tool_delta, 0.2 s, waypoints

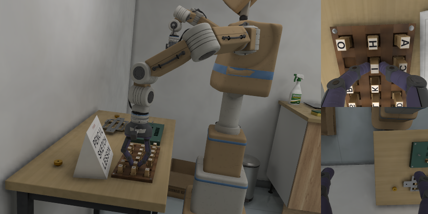R 73 135 1583, 0 100 0, -16 0 -99, 126, tips 0 -74 146, 0 74 147. L -41 407 865, 0 100 0, -100 0 9, 10, tips 0 14 146, 0 -13 148. Base. Camera 443, 2 23 97, 99 -11 0

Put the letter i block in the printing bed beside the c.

R500500501500500500500 L500500480500501500490t500498498i500506497 B500500500
